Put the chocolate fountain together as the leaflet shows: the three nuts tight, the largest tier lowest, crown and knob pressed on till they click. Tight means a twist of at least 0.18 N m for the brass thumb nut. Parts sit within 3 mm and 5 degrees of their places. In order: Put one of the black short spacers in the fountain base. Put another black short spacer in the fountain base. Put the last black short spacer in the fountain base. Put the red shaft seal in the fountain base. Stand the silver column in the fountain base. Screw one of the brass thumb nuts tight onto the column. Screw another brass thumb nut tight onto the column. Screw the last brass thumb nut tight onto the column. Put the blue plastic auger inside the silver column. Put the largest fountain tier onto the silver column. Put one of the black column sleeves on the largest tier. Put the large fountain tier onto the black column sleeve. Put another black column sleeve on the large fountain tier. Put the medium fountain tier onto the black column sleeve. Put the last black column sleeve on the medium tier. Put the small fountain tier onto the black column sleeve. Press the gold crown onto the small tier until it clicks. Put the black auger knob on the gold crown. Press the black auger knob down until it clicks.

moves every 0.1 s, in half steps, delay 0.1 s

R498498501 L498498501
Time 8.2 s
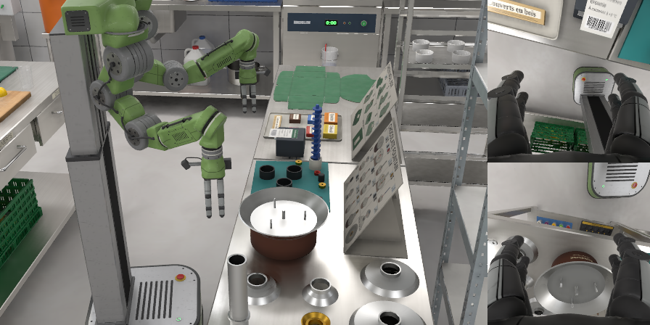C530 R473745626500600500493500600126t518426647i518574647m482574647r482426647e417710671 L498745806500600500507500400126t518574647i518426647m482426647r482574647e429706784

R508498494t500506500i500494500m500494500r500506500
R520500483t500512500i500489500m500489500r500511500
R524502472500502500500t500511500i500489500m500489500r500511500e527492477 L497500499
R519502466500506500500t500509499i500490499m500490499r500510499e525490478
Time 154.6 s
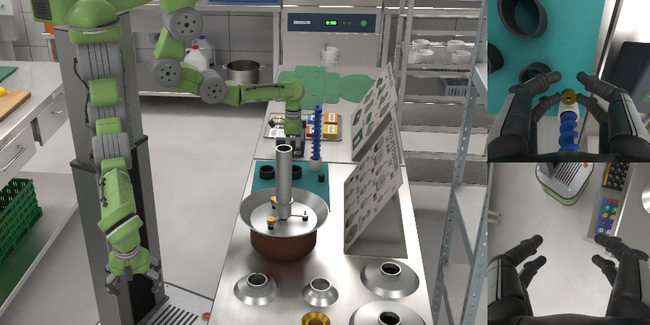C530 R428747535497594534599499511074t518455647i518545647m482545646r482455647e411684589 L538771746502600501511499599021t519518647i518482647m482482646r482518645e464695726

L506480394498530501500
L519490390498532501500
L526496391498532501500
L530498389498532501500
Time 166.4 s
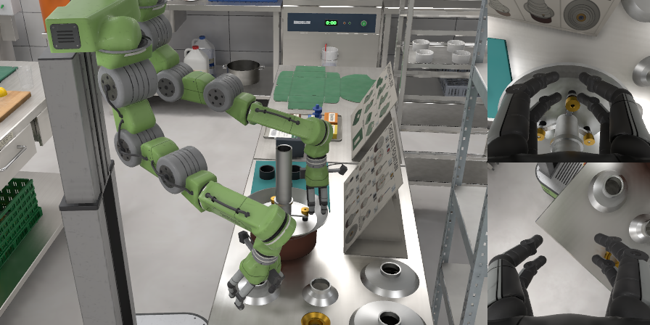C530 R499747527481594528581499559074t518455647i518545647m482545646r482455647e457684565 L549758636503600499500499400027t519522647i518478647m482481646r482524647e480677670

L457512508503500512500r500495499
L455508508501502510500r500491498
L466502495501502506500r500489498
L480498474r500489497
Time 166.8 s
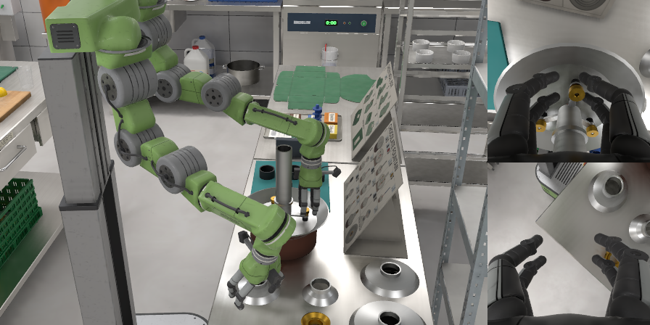C530 R500748527480594528581499559074t518455647i518545647m482545646r482455647e457684565 L541760636496600500500500400027t519522647i518478647m482479646r482524647e477677670

L495498463r500498500
L507498465r500502500
L522498480498500496500r500503501
L530498499499500492500
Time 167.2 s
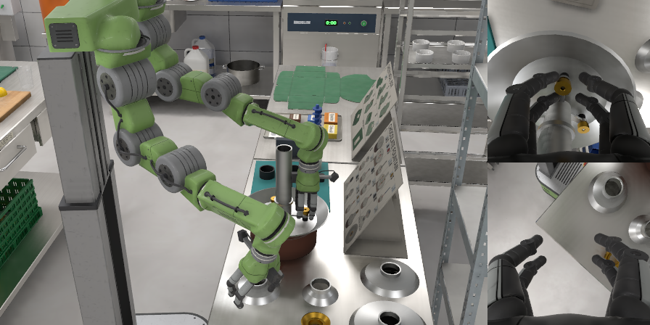C530 R500747527481594528581499559074t518455647i518545647m482545646r482455647e458684565 L541760629495600500500500400027t519522647i518478647m482478646r482520646e480675665

L538490502499500488500m500502500
L538486498497500486500m500508499
L529488511m500512498
L513492529499500494500m500514497
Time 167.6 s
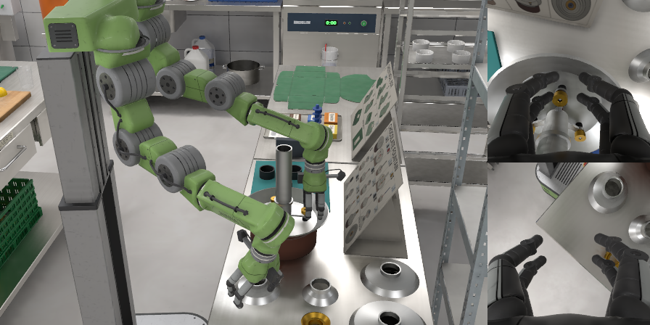C530 R500747528481594528581499559074t518455647i518545647m482545646r482455647e458684565 L548759629502600500500500400027t519522647i518478647m482471648r482521647e482675666

L498496540m500508498
L486502541500500502500m500501500
L476506524501500508500m500497501
L467510507501500510500
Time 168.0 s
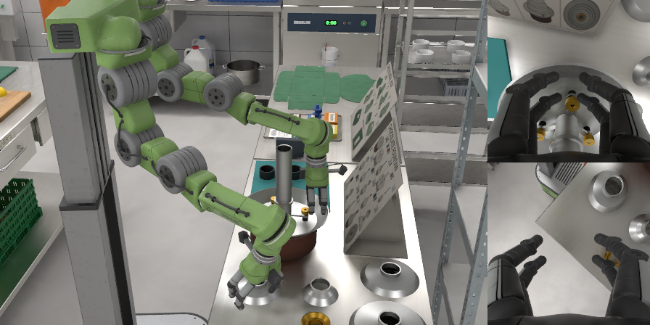C530 R499747527481594528581499559074t518455647i518545647m482545646r482455647e457684565 L549758636503600499500499400027t519522647i518478647m482481646r482525647e480676670

L457512506501502512500
L455508510501502510500r500492498
L466502495501500506500r500489498
L480498474r500489498
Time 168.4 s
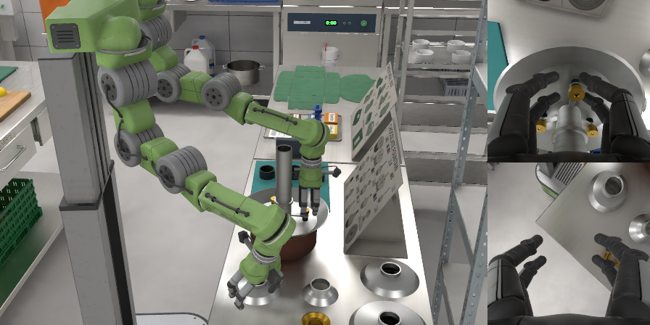C530 R500748527480594528581499559074t518455647i518545647m482545646r482455647e457684565 L541760636496600500500500400027t519522647i518478647m482479647r482524647e477677670

L495498463r500498500
L507500465r500501500
L520498480500500496500r500503501
L528498499499500492500
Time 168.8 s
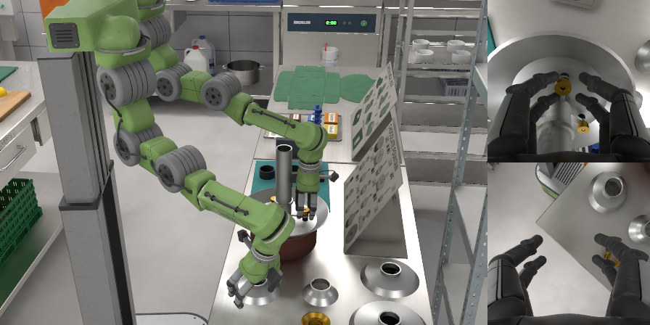C530 R500747527481594528581499559074t518455647i518545647m482545646r482455647e458684565 L541760629495600500500500400027t519522647i518478647m482478647r482520646e480675665

L524496506
Lm500507499
Lm500510498
Lm500511498
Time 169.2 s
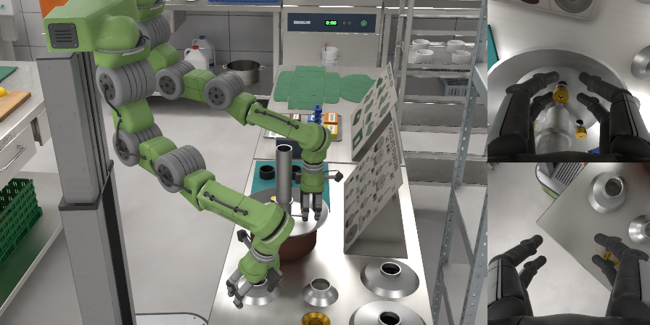C530 R499747528481594528581499559074t518455647i518545647m482545646r482455647e458684565 L545760630498600500500500400027t519522647i518478647m482471648r482521647e482675666

L500496496m500513497
L511492493499502494500m500514497
Re502498498 L525486486499502488500m500516496e505510492
L528484497499500488500m500518496
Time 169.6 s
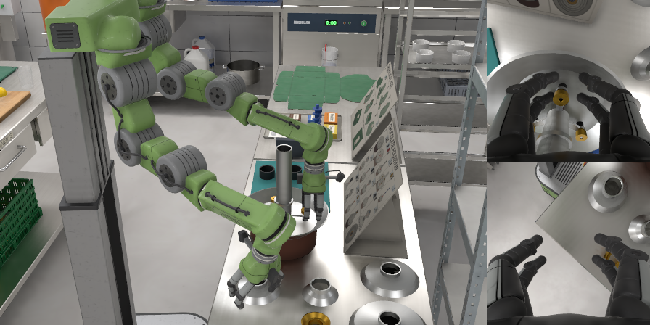C530 R500747527481594528581499559074t518455647i518545647m482545646r482455647e458683565 L547760629500600500499500400027t519522647i518478647m482470648r482521647e482675665

L516488520m500519495
L505494537m500516496
L494502542m500504499
L483506531500500504500m500493502
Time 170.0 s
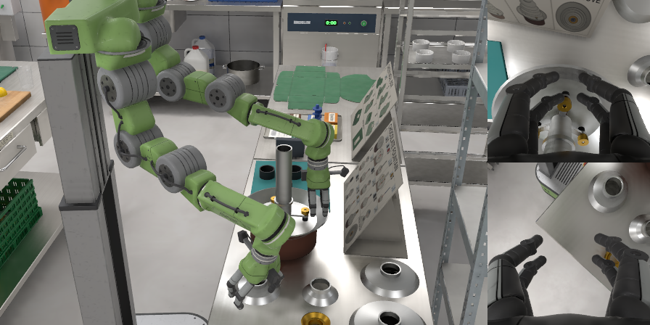C530 R500748527481594528581499559074t518455647i518545647m482545646r482455647e458683565 L550758633504600500499500400027t518522647i518478647m482489644r482521647e480678669

L469510511499500510500m500490503
L461508504501500512500
L455506508501500510500
L462502498501500508500m500498500r500493498
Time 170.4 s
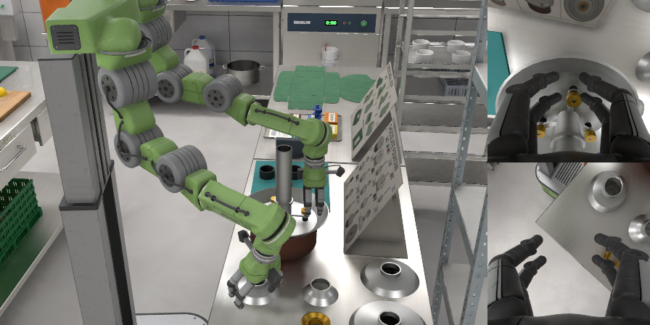C530 R500748527480594528581499559074t518455647i518545647m482545646r482455647e457683565 L545760635498600500500500400027t519522647i518478647m482480647r482528648e478678670

L476500480r500491498
L491496465r500496499
L501500464500502500500r500499500
L516498475500502496500r500501500
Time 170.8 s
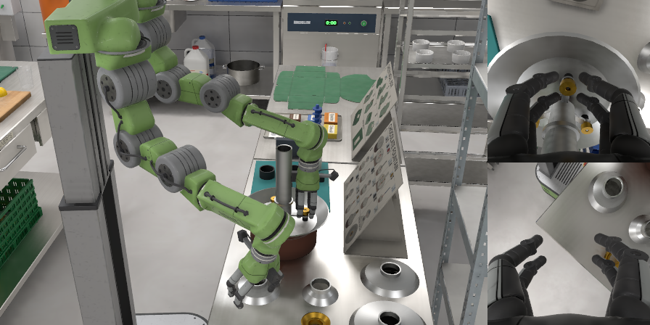C530 R499747528481594528581499559074t518455647i518545647m482545646r482455647e458683565 L541760630495600500499500400027t519522647i518478647m482479646r482520646e479676666

L529498495499500494500
L540490500497500490500
L543486494497500486500m500509499
L534488503499500488500m500514498
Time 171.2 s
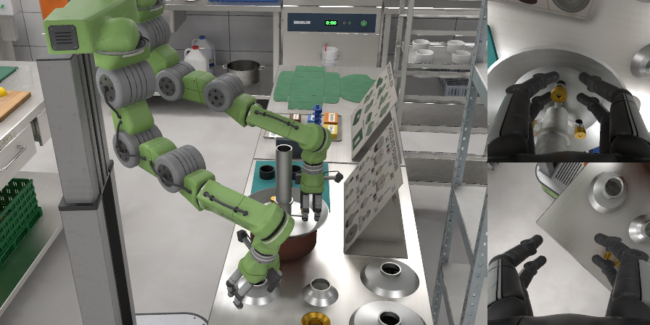C530 R499747528481594528581499559074t518455647i518545647m482545646r482455647e458683565 L546759629500600500499500400027t519522647i518478647m482467648r482521646e482675665

L518490522499500492500m500516497
L504494539m500513497
L492502543500500500500m500502499
L481506532499500506500m500497501
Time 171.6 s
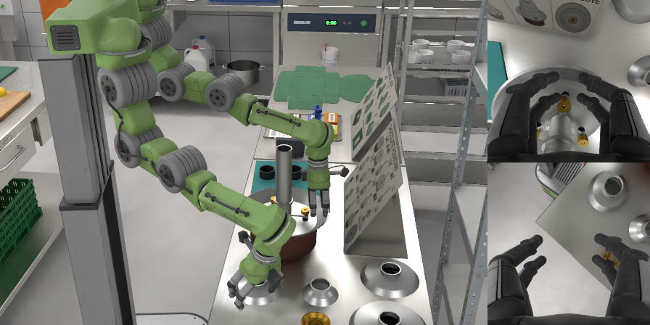C530 R500748527480594528581499559074t518455647i518545647m482545646r482455647e458683565 L550758633504600500499500400027t518522647i518478647m482483646r482521646e480677669

L471510511501500510500
L461510504501500510500m500497501
L455508508501500510500
L462502498501500508500r500493499
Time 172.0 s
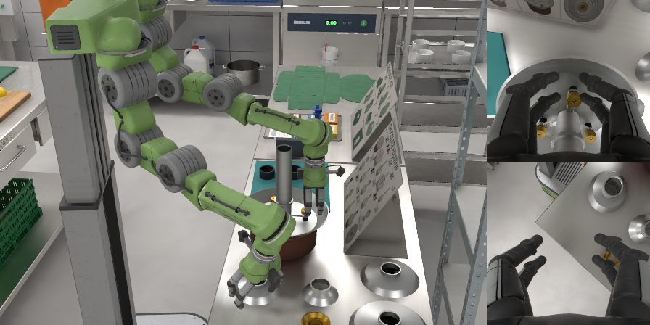C530 R500748527480594528581499559074t518455647i518545647m482545646r482455647e458683565 L545760635498600499499499400027t519522647i518478647m482479647r482528648e478678670

L474498479r500491499
L489498465r500495499
L504500462r500499500
L518498476500500498500r500501500
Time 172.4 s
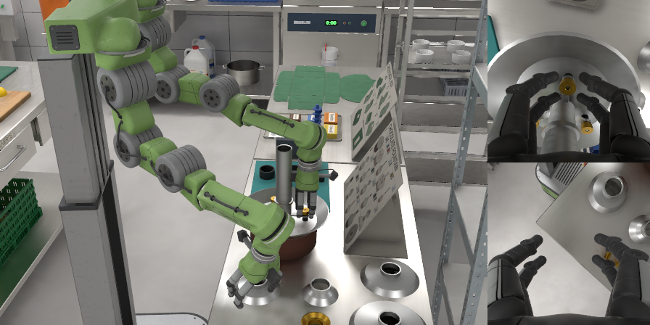C530 R499747528481594528581499559074t518455647i518545647m482545646r482455647e458683565 L541760630496600500499500400027t519522647i518478647m482479647r482520646e479676666

L529498495499500494500
L540490500497500488500
L545486496497502486500m500509498
L536488503499500488500m500515497
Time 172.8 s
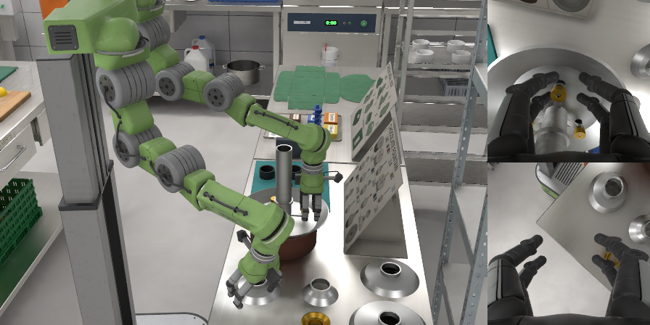C530 R499747528481594528581499559074t518455647i518545647m482545646r482455647e458683565 L546759629500600500499500400027t519522647i518478647m482467649r482521647e482675665

L518492522499500492500m500516497
L505496537m500513497
L494502544500500500500m500502500
L481508534501500506500m500497501
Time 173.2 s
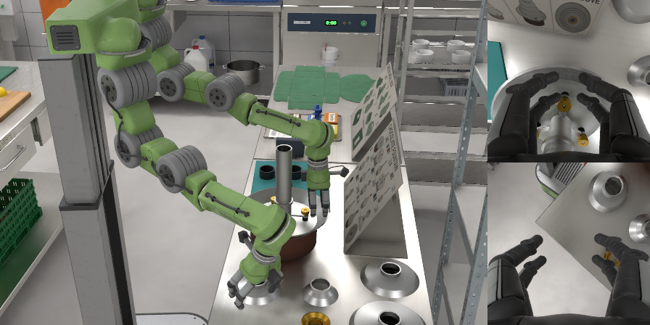C530 R500748527481594528581499559074t518455647i518545647m482545646r482455647e458683565 L550758632505600500499500400027t518522646i518478647m482483645r482521647e480677669

L471510513501500510500m500495501
L463508505499500512500
L453506508501500510500
L460504498501500508500r500493499
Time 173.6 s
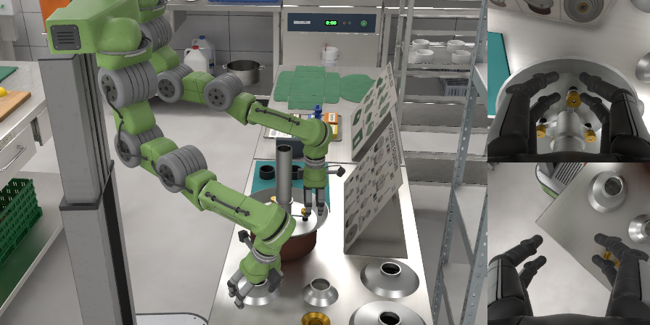C530 R500748527480594528581499559074t518455647i518545647m482545646r482455647e458683565 L545760635498600499499499400028t519522647i518478647m482479646r482528648e478677670

L474500479r500491498
L491496467r500496499
L503498464r500499500
L518500476500500496500r500501500
